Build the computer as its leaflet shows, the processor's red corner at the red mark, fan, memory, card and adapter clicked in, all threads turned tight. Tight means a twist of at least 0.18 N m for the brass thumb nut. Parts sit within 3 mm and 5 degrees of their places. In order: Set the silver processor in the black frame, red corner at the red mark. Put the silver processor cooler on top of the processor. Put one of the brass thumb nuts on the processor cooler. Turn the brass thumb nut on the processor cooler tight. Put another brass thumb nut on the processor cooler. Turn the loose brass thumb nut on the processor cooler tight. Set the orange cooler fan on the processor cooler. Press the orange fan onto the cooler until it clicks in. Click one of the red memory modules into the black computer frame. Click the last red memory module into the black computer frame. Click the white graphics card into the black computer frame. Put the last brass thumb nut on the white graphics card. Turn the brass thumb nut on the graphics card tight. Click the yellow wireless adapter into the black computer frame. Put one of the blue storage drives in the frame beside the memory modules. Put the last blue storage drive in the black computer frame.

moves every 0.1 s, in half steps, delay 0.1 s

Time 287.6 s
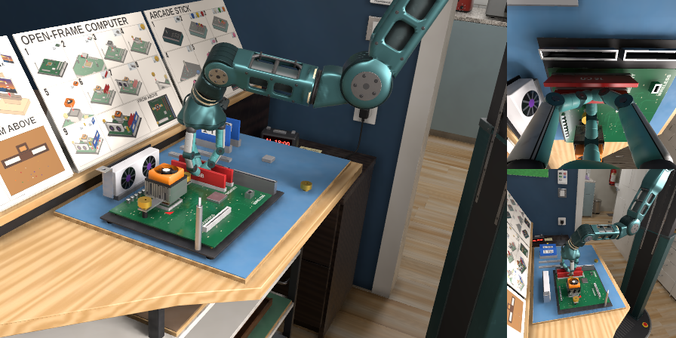C525 R483622522500600495556496418001t500494649i505503651m488507652e559562499

Rt500489503i510506501m497502500
Rt500489504i510506502
hold
Rt500499500i502501501
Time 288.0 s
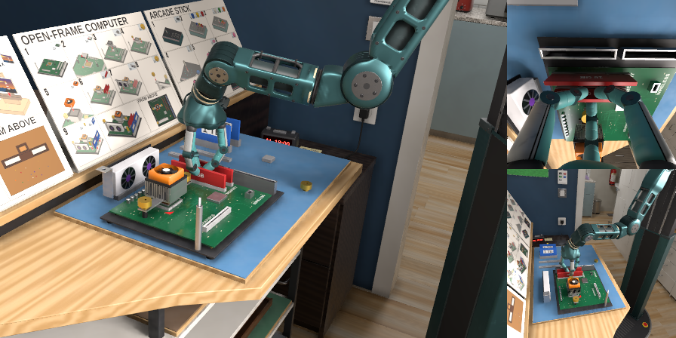C525 R483621521500600495556496418016t500483652i514508652m485509652e559562499

Ri499500500
hold
Rt500501500m501500500
hold
R499500497
R499498497
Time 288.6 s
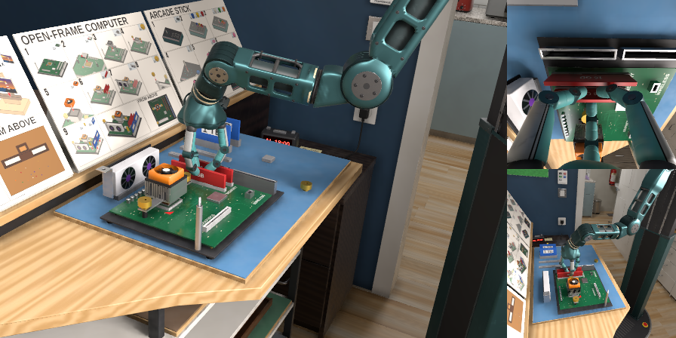C525 R483621522500600495556496418018t500483652i515509652m485509652e558562498

R500492500
R500478500
R500470500
R500478500
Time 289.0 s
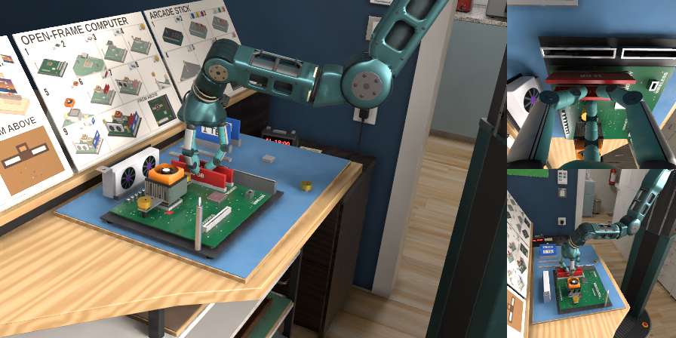C525 R483619521500600495556496418018t500483652i515509652m485509652e559562498

hold
hold
hold
R496492500501498503500t500494500i505503500m495503500
R491484500503494506500t500488500i509505500m490506500
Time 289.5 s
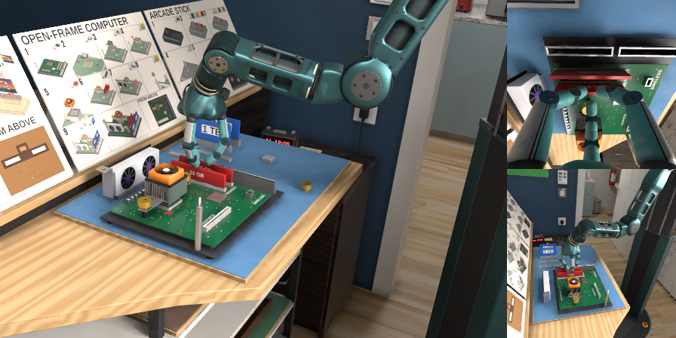C525 R483616521500600495556496418018t500483652i515509652m485509652e558562498

R481480497504488509500t500484500i514508500m486508500
R470480497506486510500t500485500i514508500m486508500
R455482496508480514500
R443486496510476515500i505503500
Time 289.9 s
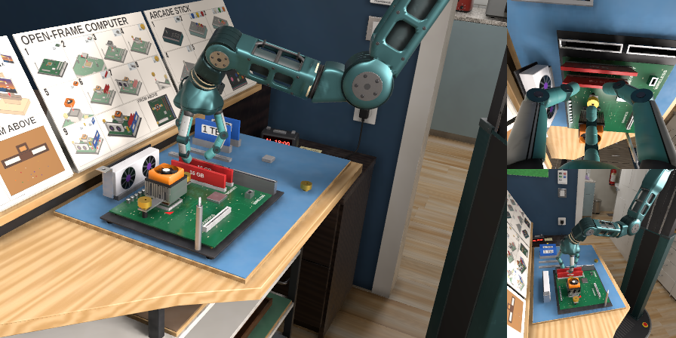C525 R478612521493600498564503423051t500465653i529517652m471517652e558562498

R434490496511472513500
R428492497510472510500
R427498496509470505500
R428502495508470498500
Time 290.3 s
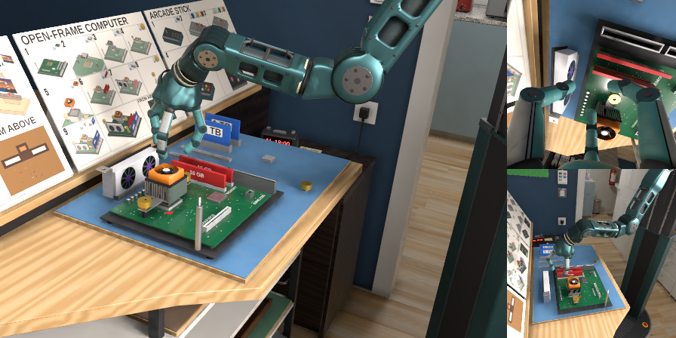C525 R465610520485599503576513436057t500463653i532519652m468519652e552559498

R438506496507474495500
R454510497505480496500
R471512498502486496500
R484508500502490496500
